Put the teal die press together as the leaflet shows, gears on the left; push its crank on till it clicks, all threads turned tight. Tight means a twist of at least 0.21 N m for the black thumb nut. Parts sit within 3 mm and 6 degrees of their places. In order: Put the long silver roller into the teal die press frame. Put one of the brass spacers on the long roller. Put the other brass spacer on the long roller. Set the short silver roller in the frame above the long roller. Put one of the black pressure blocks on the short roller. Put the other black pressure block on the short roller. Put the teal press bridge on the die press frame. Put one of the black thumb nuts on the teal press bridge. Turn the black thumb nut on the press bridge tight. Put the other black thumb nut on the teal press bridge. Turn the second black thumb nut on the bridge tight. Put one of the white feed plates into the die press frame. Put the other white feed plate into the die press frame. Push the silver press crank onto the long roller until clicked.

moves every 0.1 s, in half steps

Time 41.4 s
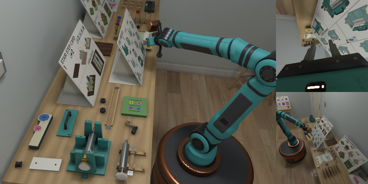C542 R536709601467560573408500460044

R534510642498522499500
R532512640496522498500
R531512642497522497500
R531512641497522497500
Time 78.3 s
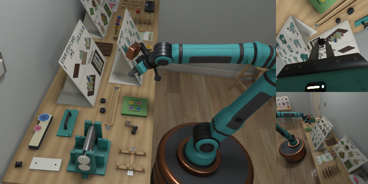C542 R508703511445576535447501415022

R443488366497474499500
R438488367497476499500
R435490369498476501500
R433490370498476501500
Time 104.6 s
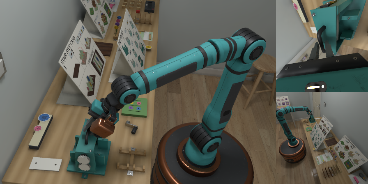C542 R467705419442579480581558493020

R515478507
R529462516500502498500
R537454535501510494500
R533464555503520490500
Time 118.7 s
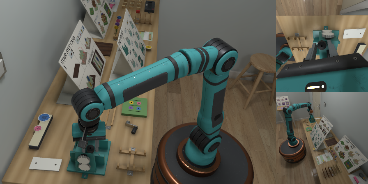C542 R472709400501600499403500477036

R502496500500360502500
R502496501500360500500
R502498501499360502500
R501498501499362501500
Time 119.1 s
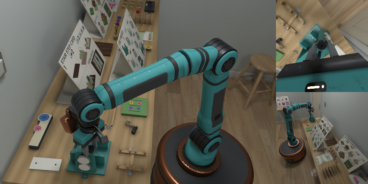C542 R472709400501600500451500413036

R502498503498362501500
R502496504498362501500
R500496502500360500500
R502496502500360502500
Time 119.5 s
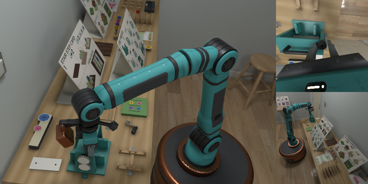C542 R472709400501600500530500405036

R502498500500360502500
R501498503497362501500
R500496503498362499500
R500496503500362500500
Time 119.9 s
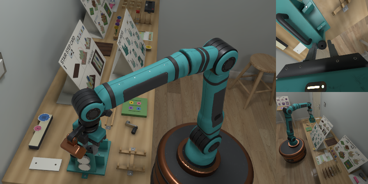C542 R472709400500600500590499457036

R501496502500360500500
R503498501498360501500
R502498502498360500500
R502498502498360500500
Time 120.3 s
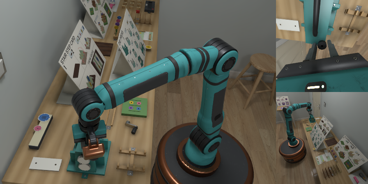C542 R472709400500600499593500537036

R501496502500362500500
R502496501500362500500
R502498501500362500500
R501498502500360500500
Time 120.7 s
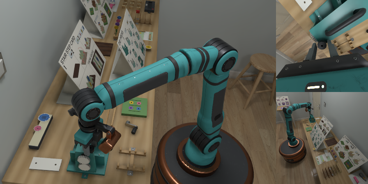C542 R472708400501600500536500593036

R501498502500360500500
R501496502500384500500
R502496502500430500500
R502498500500470502500
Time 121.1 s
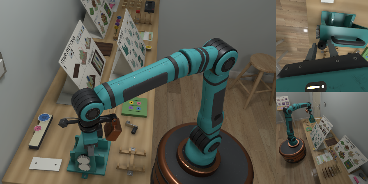C542 R472708400501600500477500597036

R502498500
hold
hold
R501498502500500500464
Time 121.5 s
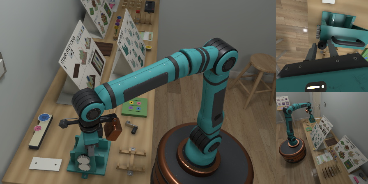C542 R472708400500600500475500597036

hold
hold
hold
R501498502500526500500
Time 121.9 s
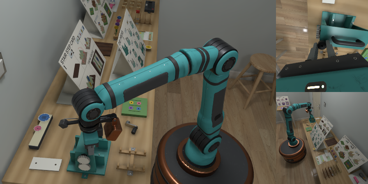C542 R472708400500600500475500597027

R501498502500568500500
R502498502500608500500
R502498502500630498500
R502498502500638498500
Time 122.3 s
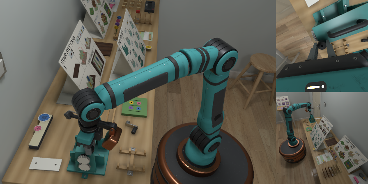C542 R472709400500600500535500594027

R502498501499640498500
R501498502500640500500
R501498502500640500500
R502498501500638500500
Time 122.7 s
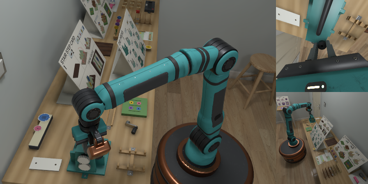C542 R472709400500600500593500538027

R502498501500638500500
R502498501501638498500
R502498500500640498500
R500498500500640498500
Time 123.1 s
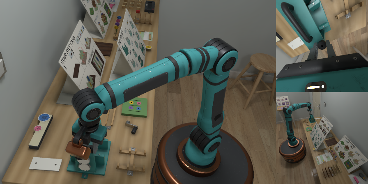C542 R472709400500600500591500458027

R501498502500640500500
R501498502500640500500
R501498501500640500500
R500498500500638500500
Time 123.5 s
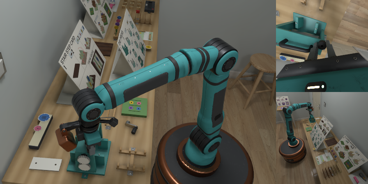C542 R472709400500600500540500408027

R500498500500638500500
R500498502500638500500
R500498502500640500500
R500498502500640500500
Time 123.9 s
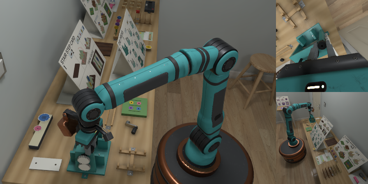C542 R472709400500600500452500413027

R501498502500640500500
R501498502500640500500
R500498503500640500500
R501498503500640500500
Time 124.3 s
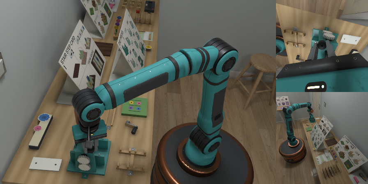C542 R472709400500600500403500476027

R501498503501638498500
R502498502500638498500
R500498502500638498500
R501498502499616498500
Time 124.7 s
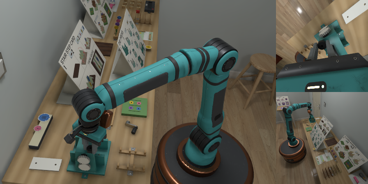C542 R472709400500600500411500546027

R501498502499572498500
hold
hold
hold
hold
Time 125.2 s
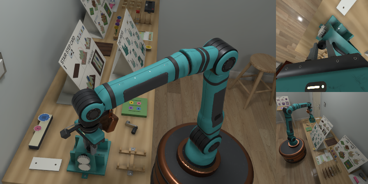C542 R472709400500600500430500571027

R501498501500500500510
R501498501500500500509
hold
hold
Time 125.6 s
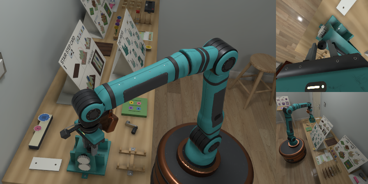C542 R472709400500600500430500571036

R503496503499476499500
R501496501499432499500
R501496501500390500500
R501498502498368501500
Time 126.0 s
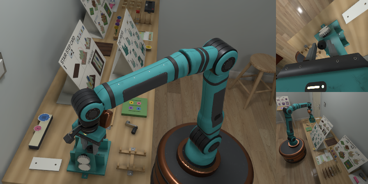C542 R472709400501600500407501537036

R501498502499362503500
R503498503499362502500
R502498502500362502500
R502496502500360500500
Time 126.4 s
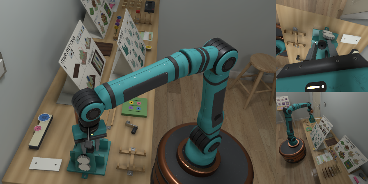C542 R472709400500600500409500458036

R502496501500360500500
R502496501499360502500
R501498501499362501500
R502498503498362501500
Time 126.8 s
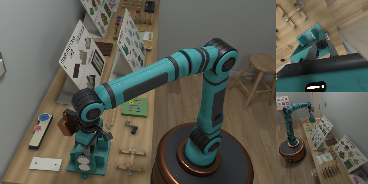C542 R472709400500600500469500405036

R501498502498360501500
R500498502498360500500
R502496502500360502500
R502498502500362502500
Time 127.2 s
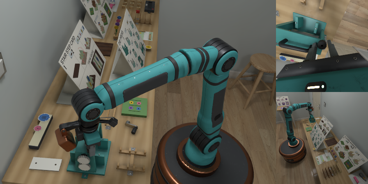C542 R472709400500600500549500413036

R504498502499362502500
R502498501498362499500
R501496501500360500500
R501496502500360500500
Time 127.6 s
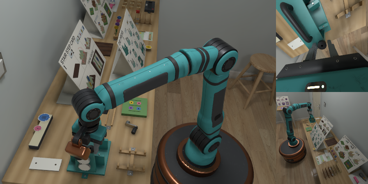C542 R472709400500600500597500477036

R501498502498360501500
R502498502498360500500
R502498502500362500500
R501496502500362500500
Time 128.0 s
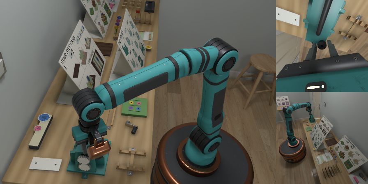C542 R472709400500600500583500555036

R501496503500362500500
R500498503500360500500
R501498502500360500500
R503498501500360500500
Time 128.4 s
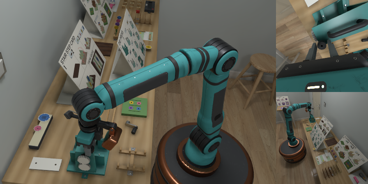C542 R472709400500600500516500599036

R502498501500386500500
R502498502500430500500
R502498502500470500500
hold
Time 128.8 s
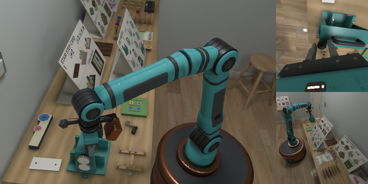C542 R472709400501600500475500597036

hold
hold
R502496501500500500464
hold
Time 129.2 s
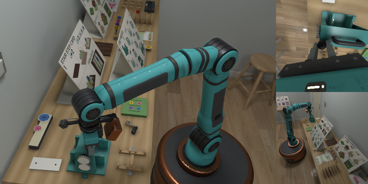C542 R472709400501600500475500597027

hold
hold
R499496502500524500500
R499496502500568500500
R500498502500610500500
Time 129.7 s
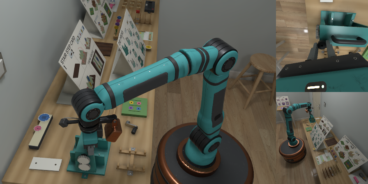C542 R472709400501600500488500599027

R500496502500632500500
R500496502500638500500
R500496502500640500500
R501498502500640500500
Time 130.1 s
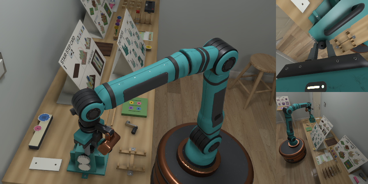C542 R472709400500600499561500579027

R501498502502640499500
R500498503501640498500
R501496503501640498500
R501496502501640498500
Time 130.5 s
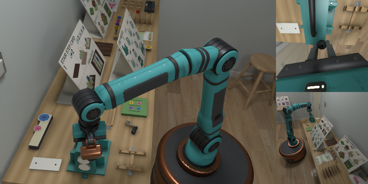C542 R472709400500600499600500508027

R502496502500640498500
R502496502500640498500
R501498504499640498500
R502498503501638497500
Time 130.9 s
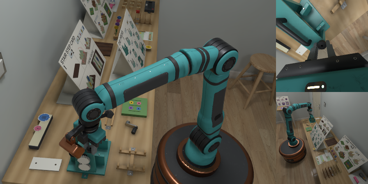C542 R472709400500600499574500432027

R503496503500638497500
R503496502501640498500
R501496503501640498500
R502496502500640498500
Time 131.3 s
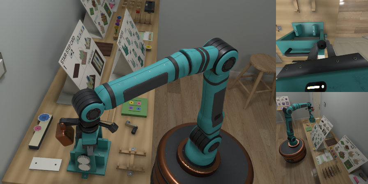C542 R472709400500600500501500400027

R502498502500640498500
R502498502500640500500
R503496501500638500500
R501496502502638499500
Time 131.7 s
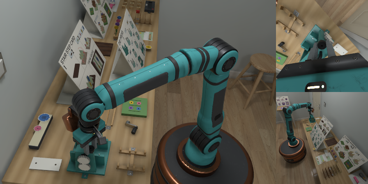C542 R472709400500600499427500432027

R501496501501638499500
R502498501501640498500
R501498503501640498500
R502498502500640498500
